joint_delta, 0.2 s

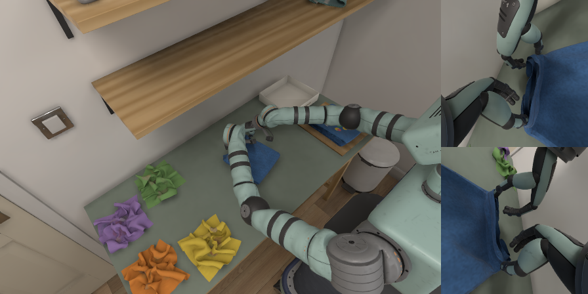R joints 76 20 -59 55 62 -55 17, 686 -8 839, 25 -17 -95, 69 72 5, 30, tips 13 18 104, 18 61 105, 4 61 105. L joints 64 18 -27 60 57 -87 31, 665 99 840, -7 13 -99, -91 41 12, 31, tips 13 -18 105, 18 -61 105, 4 -61 105. Torso joints 216. Base. Camera 127 509 1720, 52 -35 -78, -63 -78 -7

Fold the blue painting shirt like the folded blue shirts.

R500528516550534460518501t499500500i500500500m500501499 L483515516566518460535501t500500500i500499500m500500500 B500500500
